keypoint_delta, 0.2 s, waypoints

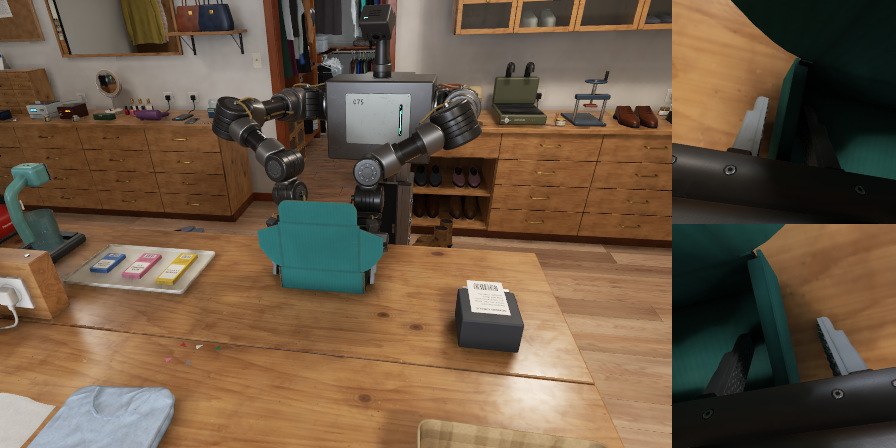R -149 621 933, -5 91 -41, -98 3 19, 64. L 52 614 875, -10 85 -52, -98 -1 17, 32. Base. Camera 638, -2 46 89, 100 3 0

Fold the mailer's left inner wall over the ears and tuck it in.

R502480497499504503490499504 L500521501500491486500490487 B500500500
